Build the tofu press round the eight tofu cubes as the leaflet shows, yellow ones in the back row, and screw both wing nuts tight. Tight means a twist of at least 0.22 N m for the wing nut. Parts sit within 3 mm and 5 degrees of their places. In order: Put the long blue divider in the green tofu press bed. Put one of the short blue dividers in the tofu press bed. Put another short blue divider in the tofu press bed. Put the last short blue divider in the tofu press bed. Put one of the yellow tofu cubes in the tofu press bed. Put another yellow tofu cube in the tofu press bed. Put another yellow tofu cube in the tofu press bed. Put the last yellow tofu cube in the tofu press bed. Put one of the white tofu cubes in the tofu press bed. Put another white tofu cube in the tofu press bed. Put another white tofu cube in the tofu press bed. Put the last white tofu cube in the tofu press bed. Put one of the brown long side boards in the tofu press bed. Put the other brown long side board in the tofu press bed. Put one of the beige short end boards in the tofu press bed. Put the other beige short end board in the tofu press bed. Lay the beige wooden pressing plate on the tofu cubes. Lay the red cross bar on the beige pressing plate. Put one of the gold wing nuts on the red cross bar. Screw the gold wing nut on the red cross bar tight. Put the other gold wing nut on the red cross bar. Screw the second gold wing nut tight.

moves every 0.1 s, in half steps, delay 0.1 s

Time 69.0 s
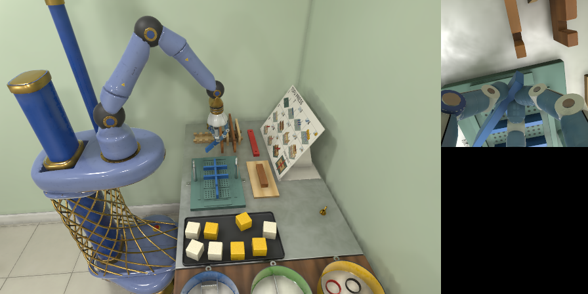C537 R492673498503600503578500437004t500485646i507505645m495505645e438550479

R512500389502544506500
R513500391502544506500
R514500391502544506500e515506455
R514500391500546506500e517510454
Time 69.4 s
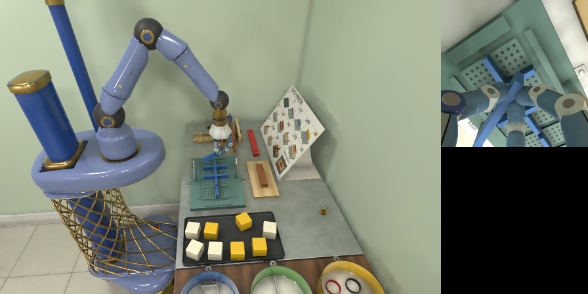C537 R495673472499600505551505414004t500485646i506505645m495505645e441550470

R514500389500546506500e518512458
R513502393499544504500
R509524411499536504500
R507546432499526504500m513490491
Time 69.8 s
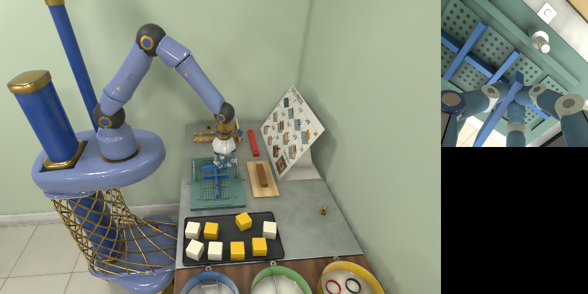C537 R498673449497600506520507402004t500485646i506505645m495505645e445553461

R505556464499514502500
R501548487
R500528500499502498500
hold
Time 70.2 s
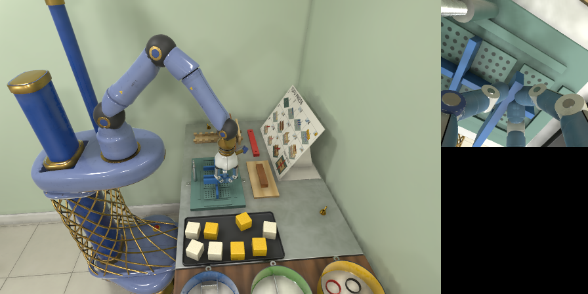C537 R499683440496600506507507400004t500485646i506505645m495505646e452559457

hold
hold
R498502501
R498506501
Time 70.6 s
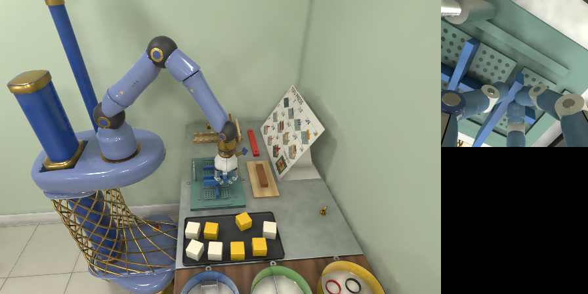C537 R499684440496600506507507400004t500485646i506505645m495505646e452560456

R498510501
R498510501
R498510501
R500510500
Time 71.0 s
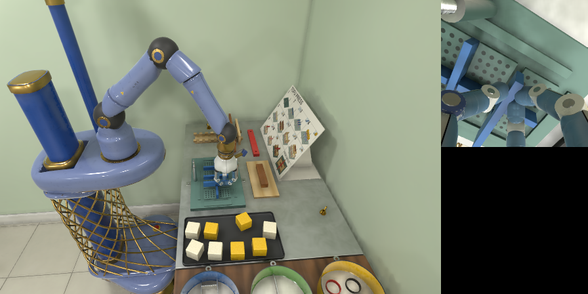C537 R499686440496600506507507400004t500485646i506505645m495505646e453561456

R500510500
R500510500
R500510500
R500510500
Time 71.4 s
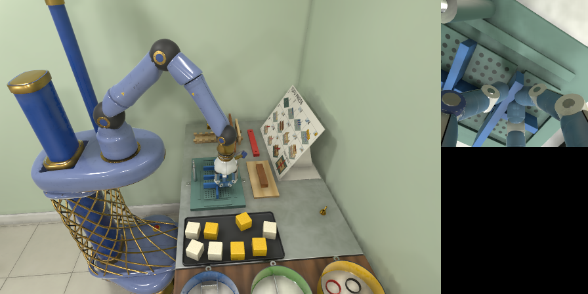C537 R499689440496600506507507400004t500485646i506505645m495505646e454562456

R500512500
R500512500
R500510500
hold
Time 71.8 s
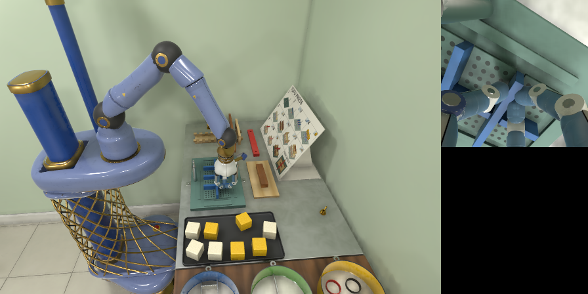C537 R499691440496600506507507400004t500485646i506505645m495505646e456563455

hold
hold
Rt500508497i493495496m507494495
Rt500501500i499499500m501499500
Rt500499500i501500500m499500500
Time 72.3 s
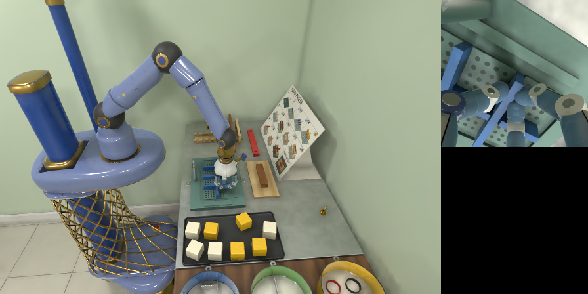C537 R499691440496600506507507400005t500485647i507505645m495505646e456564455

Rt500499500i501501500m499501500
Rt500498499i502501499m498501499
Rt500498499i502501499m498501499
Rt500496500i503501500m496502500
Rt500497500i503501500
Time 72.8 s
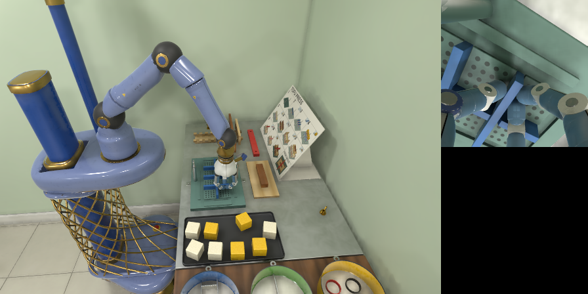C537 R499691440496600506507507400009t500482647i508506645m493507646e456564455

R500500500t500499500i504502501m495502501
Rt500502500i504502501m495502501
Ri504501502m495501501
Ri503501501
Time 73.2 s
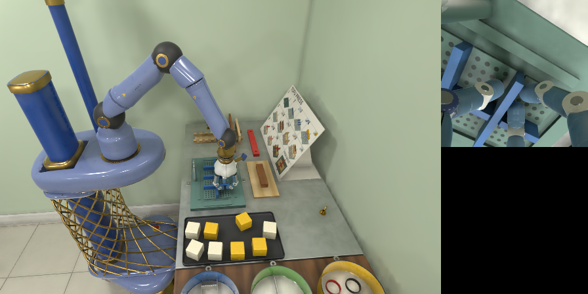C537 R499692440496600506507507400017t500480647i512508645m488509646e456564455

hold
hold
R500496500i501500500
R500478500
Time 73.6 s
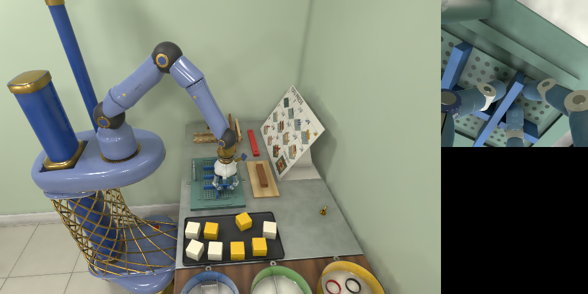C537 R499692440496600506507507400020t500482647i515509646m485509647e456564455

R503458495t500498500i503501500m497501500
R512452468498502499500t500492500i507504500m492504500
R525460438498504499500t500487500i512507501m488507500
R536472410496508499500t500483500i515509501m485509500
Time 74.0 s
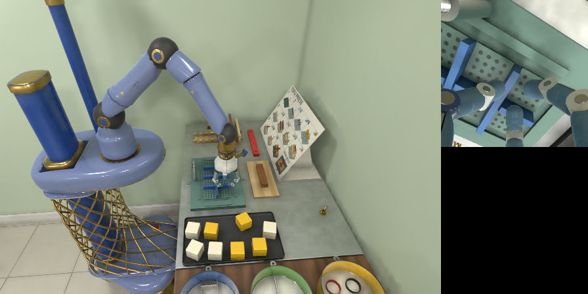C537 R500685438497600506506506400025t500479647i517510646m482510647e453560456

R543482396496510499500t500487500i512507500m488507500
R546486391496508499500
R543486389495508497500
R541488396493508498500t500499500i502501500
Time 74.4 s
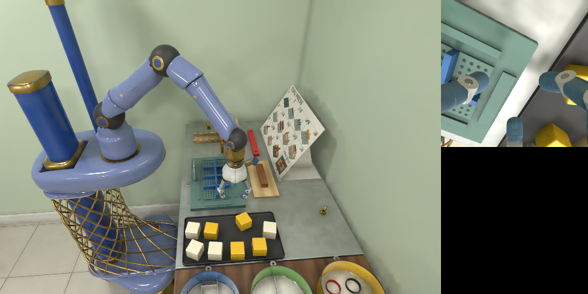C537 R508680418497600504501504400058t500463647i531518647m468518647e456565448

R536494410493508498500
R524516442
R510532475
R503526495
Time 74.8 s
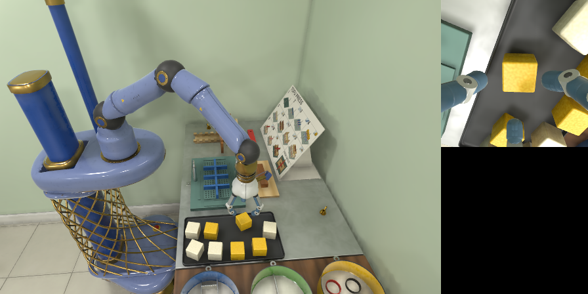C537 R515680399498600500496500400060t500462647i533519647m467519647e460574440

hold
hold
hold
R498516501499502498500
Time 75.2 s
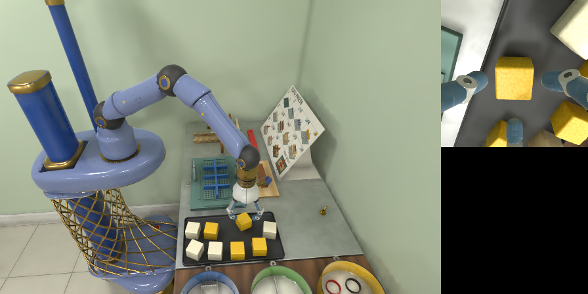C537 R516683399499600500496500400061t500462647i533519647m467519647e461576439

R498532501499506498500
R498536501
R500530500
R500518500
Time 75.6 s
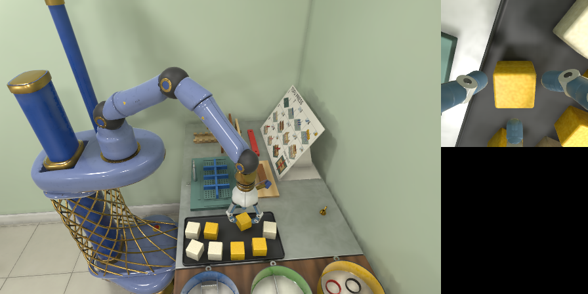C537 R515688399500600500493500400061t500462647i533519647m467519647e462578438

hold
hold
R498500501t500503500i498499500m503498500
Rt500509500i493496500m508495500
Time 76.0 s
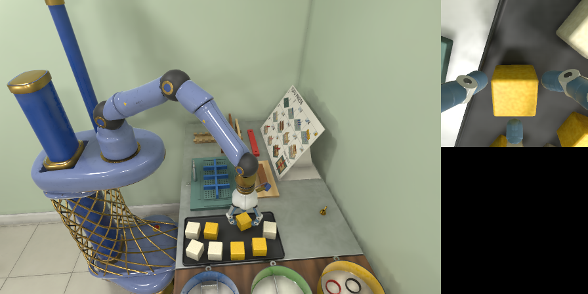C537 R515690399500600500493500400061t500462647i533519647m467519647e463580438

Rt500502499i498499499m503498499
Rt500506498i493496498m507496498
Ri493496498m506497498
Rt500505499
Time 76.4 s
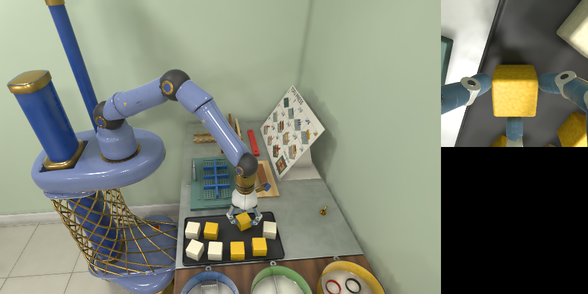C537 R515691399500600500493500400049t500467646i529517646m473515646e463579438

Rm504498499
Rm503498499
hold
R500496500
R500478500
R500454500
R498426501
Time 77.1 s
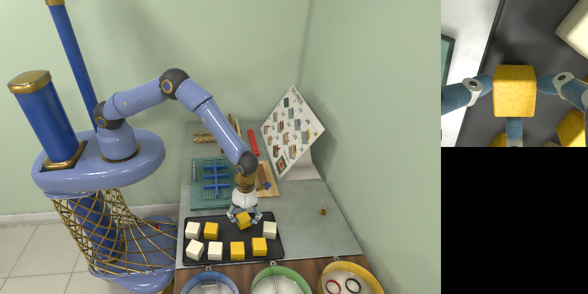C537 R515688399500600500493500400047t500468646i527516646m474515646e462579438

R494412508500496500500
R482420532500486500500
R466440561501474502500
R455466580501464502500i496497499m504498499
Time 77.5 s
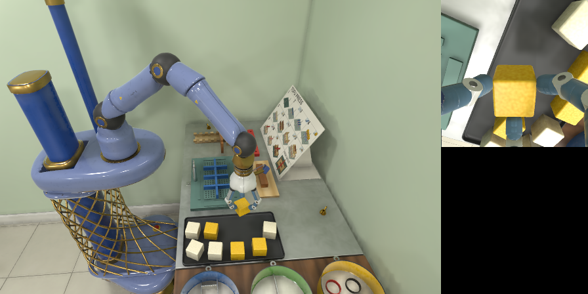C537 R513672403500600499500499400047t500468646i527516646m474515646e457568442

R451488589501460502500
R448498592501458502500
R450500594501458502500
R455500597501458502500
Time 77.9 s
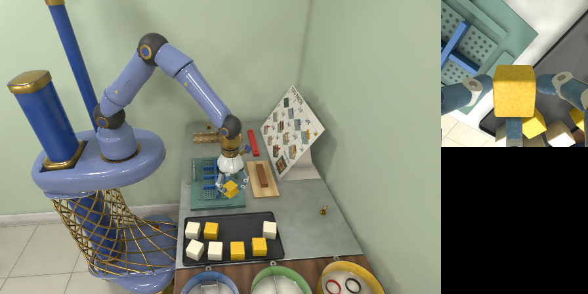C537 R502669421500600499528499404046t500468646i527516646m474515646e448556450

R460500598501456502500
R469500601501456502500
R478498603501458502500i496498499
R488498603501458502500
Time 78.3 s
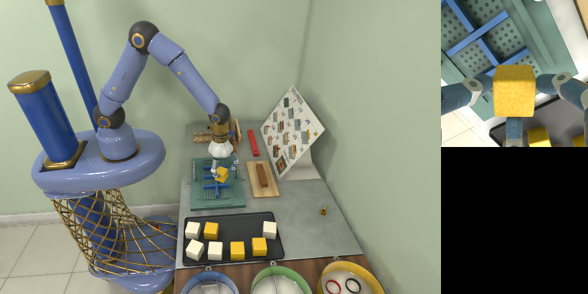C537 R495669442500600499556499417046t500468646i527516646m474515646e440549458

R495500605501458502500
R499500604500458500500
R503500605502458499500
R506502600502460499500
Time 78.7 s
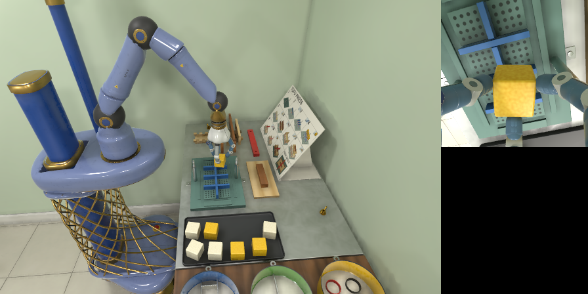C537 R494669463500600498579499438046t500468646i527516646m474515646e438548465

R507508589500464500500
R503522559500478500500
R500532525
R501524502
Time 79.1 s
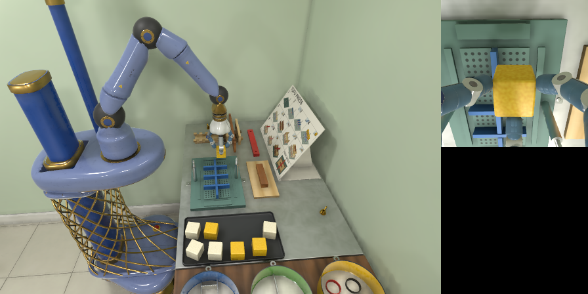C537 R495673479500600498590499456046t500468646i527516646m474515646e440549472

hold
R500500500
hold
R500500500500498500500
R499510498501498502500
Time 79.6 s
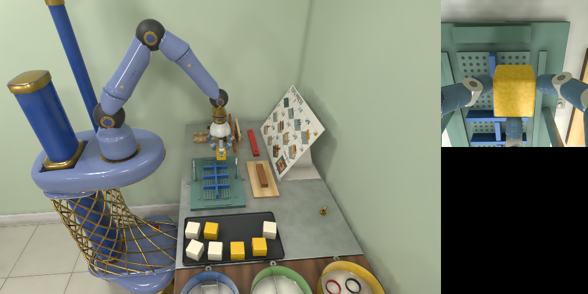C537 R495675479500600499590499456046t500468646i527516646m474515646e442551472

R499520498501498502500
R501530498501498502500
R499534498i496499499
R500534500
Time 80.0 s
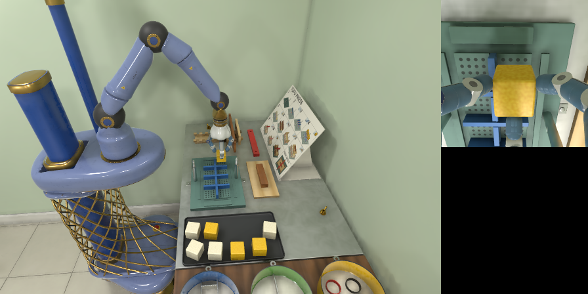C537 R495679479499600499590500457046t500468646i527516646m474515646e444553472

R498530501
R500524500
R500516500i497497499
R500508500
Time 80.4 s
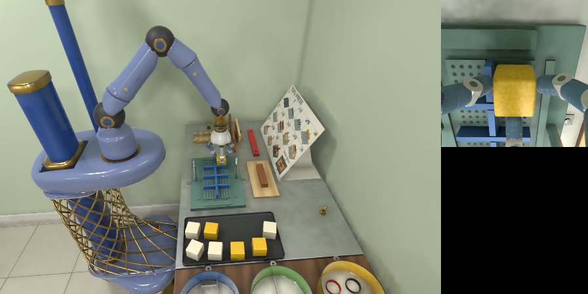C537 R495685479499600499591501458046t500468646i527517646m474515646e448556473

hold
Ri497498499
hold
Ri498498499
Rt500501500i499499500m501499500
Rt500499500i501500500m499500500
Rt500498500i501501500m499501500
Rt500498500i502501500m498501500
Rt500498500i502501500m498501500
Rt500498500
Rt500499500
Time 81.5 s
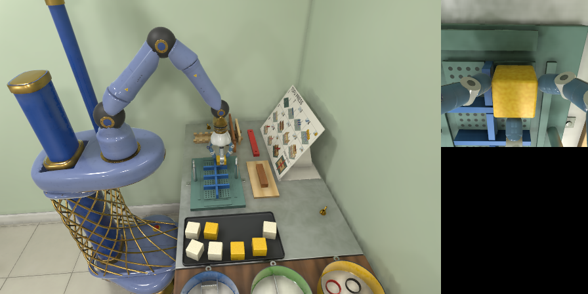C537 R495686479499600499591500458052t500465646i529518646m472516646e449557473

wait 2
R500474500
R498454492500496500500t500498500i502501500m498501500
R495456456500482500500m497502500
R492474413500464500500t500498500i503501500m496502500
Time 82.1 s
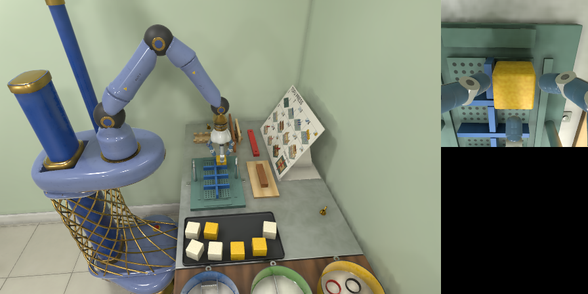C537 R495682478499600499591500458053t500465646i530518646m471516646e446554472

R490488385500452500500t500498500m497502500
R486496376500448500500i502500501m498502501
R485500374500448500500
R487500373498448501500
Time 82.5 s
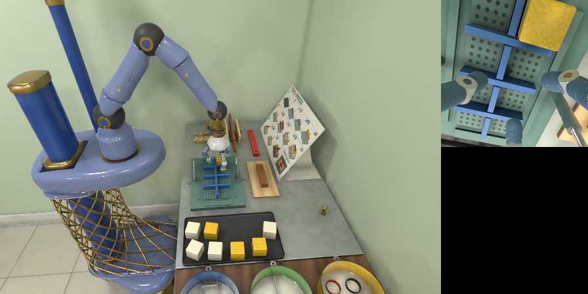C537 R492678457500600500599500488059t500462646i533519646m467518646e443551458

R489498373498446501500
R488498375498446501500
R487500373500446500500
R487500373500446500500
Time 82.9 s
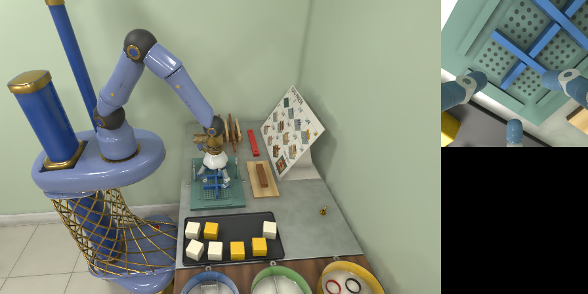C537 R490678431500600500597500526061t500462646i533519647m467519647e440552442

R487498373500448500500
R488498375498448499500
R487500379498448499500
R488504392498454501500
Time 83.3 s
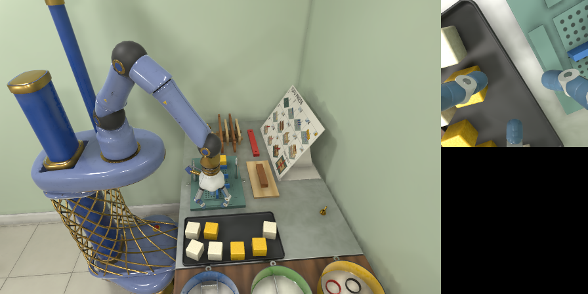C537 R487678405500600501580500560061t500462646i533519647m467519647e435556425

R494522429498470501500
R498536469
R501528496
R500510500499500498500
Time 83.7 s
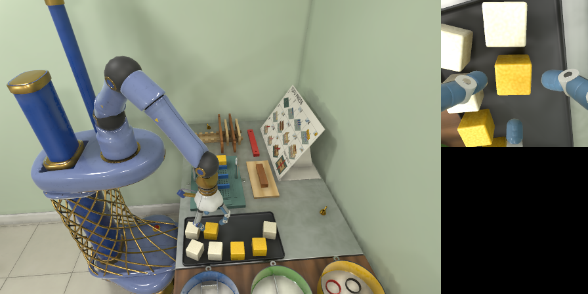C537 R485682389499600500564500577061t500462646i533519647m467519647e434562415

hold
hold
R501516502498498501500
R501530502499498502500
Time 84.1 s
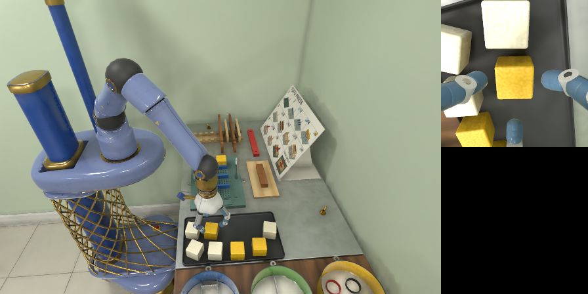C537 R485683389500600500564500577061t500462646i533519647m467519647e434563415

R501536502
R501532502
R500518500500498500500
hold
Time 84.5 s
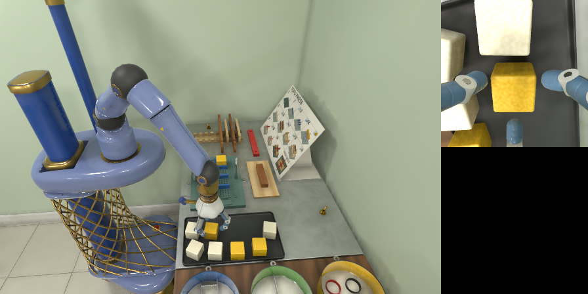C537 R486690389499600500563501578061t500462646i533519647m467519647e437567414

hold
Rt500502501i497499500m503498500
Rt500507501i492496500m508495500
Rt500502500i498499499m502499499
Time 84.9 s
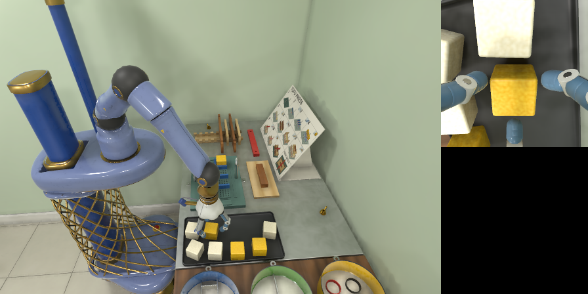C537 R485691389499600500562501578059t500463647i532518647m468519647e438567413

Rt500505499i493496498m506496498
Rt500505498i493496498m506496498
hold
hold
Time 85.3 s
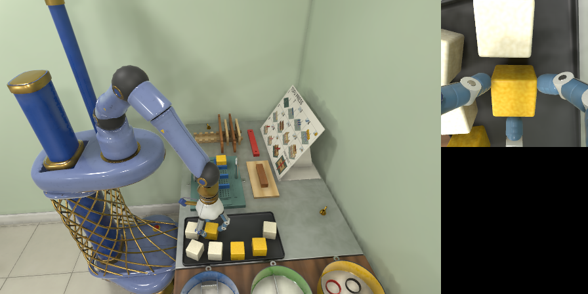C537 R485691389499600500562501578048t500466646i527517646m474515646e438567413

Rm504498499
hold
Ri496496499
hold
R500496500
R500476500
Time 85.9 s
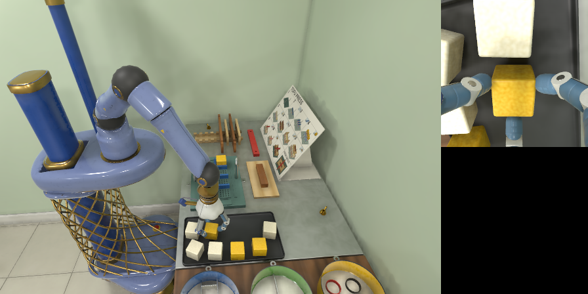C537 R485691389499600500562501578047t500467646i527515646m474515646e438567413

R502456506500504500500
R504454538500520500500
R509462574500538500500
R514472598500548500500e510464560
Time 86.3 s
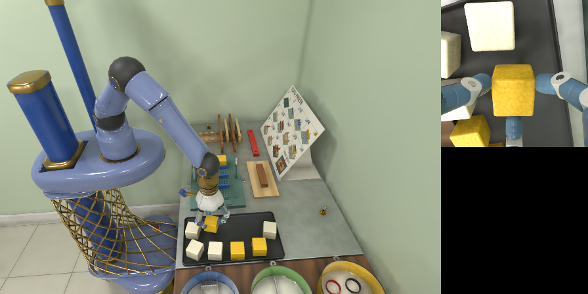C537 R486683394499600500569501572047t500467646i527515646m474515646e436562417

R515478604502552501500
R513480604502554501500
R516480606502554501500
R514480606502554499500i495498499
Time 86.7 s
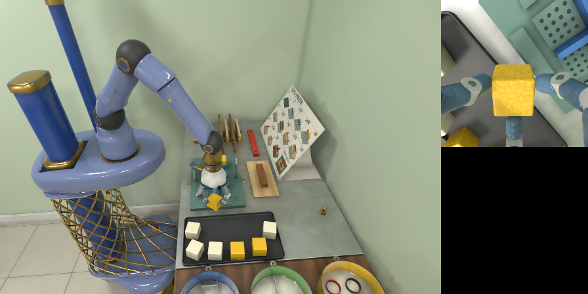C537 R489678415499600500591501541046t500467646i527515646m474515646e438555430

R514480606502554499500m504497499
R514480606502554501500
R516480606501554502500
R515480604500554500500
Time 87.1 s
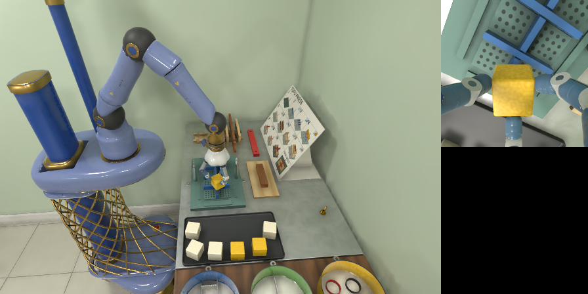C537 R492674438499600501600501503046t500467646i526515646m474514646e440551445

R515480604502554499500
R513482602502552499500
R512488592502548499500
R508510560502530499500
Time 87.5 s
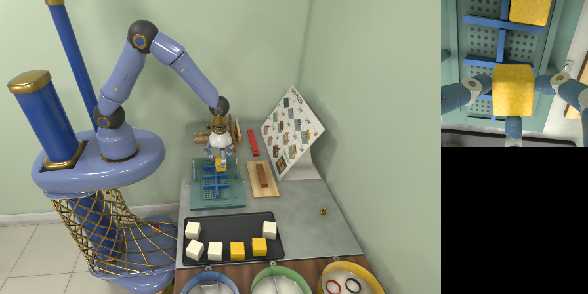C537 R495671459500600500594501466046t500467646i526515646m474514646e440549458

R504530524502514501500
R503526503
R500510500500500500500
hold
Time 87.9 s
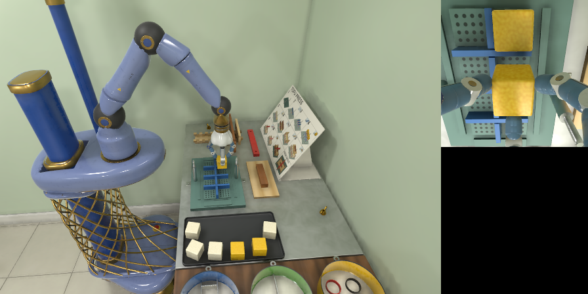C537 R496675464499600501590501456046t500467646i526515646m474514646e443551462

hold
R501508498499498498500
R501520498497496497500
R499530498497496497500
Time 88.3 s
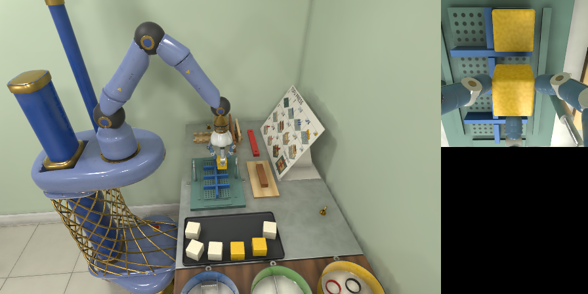C537 R496676464500600501590500457046t500467646i526515646m474514646e443551463

R500534500
R499534498
R499532498
R500524500i496498498
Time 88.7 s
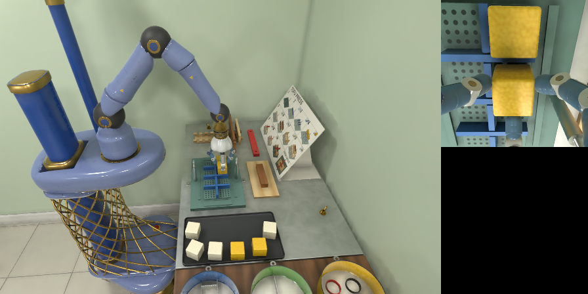C537 R496683464501600500591499458046t500467646i526515646m474514646e447554463

R498516501
R500508500
hold
Rt500503500
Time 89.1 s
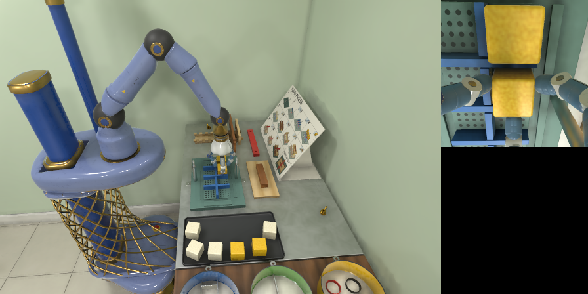C537 R496686464501600499591499458046t500467646i526515646m474514646e449556463

hold
Rt500502500i497498499m503498499
Rt500501500i499499500m501499500
Rt500499499i501500500m499500500
Rt500498499i501501500m499501500
Rt500498500i502501500m498501500
Rt500498500i502501500m498501500
Rm498501500
hold
Ri501501500m498501500
Ri502501500m498502500
hold
R500496500
R500476500
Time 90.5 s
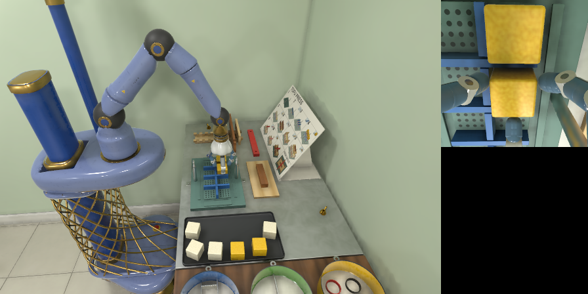C537 R496686464501600500591499458054t500464646i530517646m470517646e449556463

R495456497500504500500t500498500i502501500m498501500
R481454482500524500500
R464468466501546502500
R459484453502560501500t500499501m498501501
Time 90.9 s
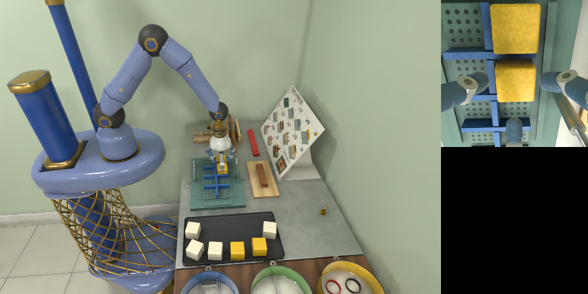C537 R494680462501600499588499452057t500463646i532518646m469518646e444552463

R460494444502566501500
R473500439502568501500
R491500434501570502500i501501500
R506500430501570502500
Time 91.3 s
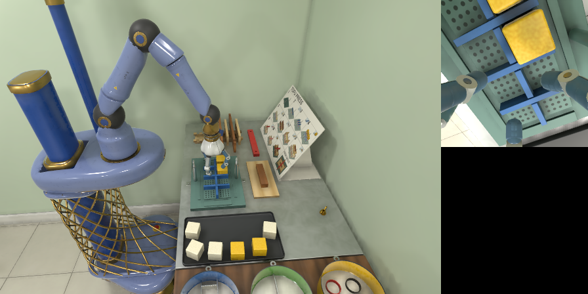C537 R487677452501600501557500418060t500462647i533519646m467519647e440549461

R516500427501568502500
R519500425502568501500
R521500424501568502500
R520500426500568500500
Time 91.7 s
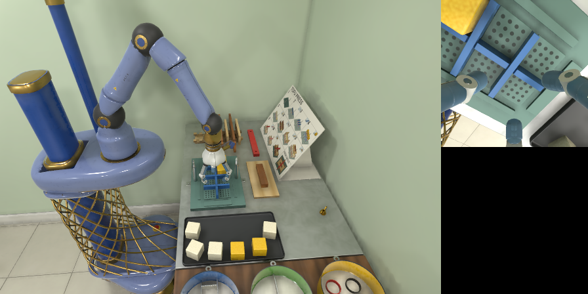C537 R489677437500600502510502401061t500462647i533519646m467519647e443551457

R520500426500568500500
R520500426500568500500
R520500426501568502500e524526475
R520500426500568500500
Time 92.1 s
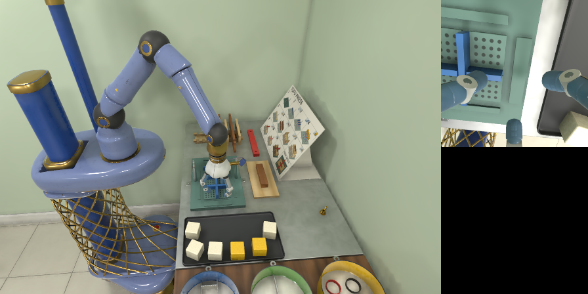C537 R494677421500600502462502408061t500462647i533519646m467519647e448556454

R520500426500568500500
R520500426500568500500
R520500426500570500500
R519500425500570500500
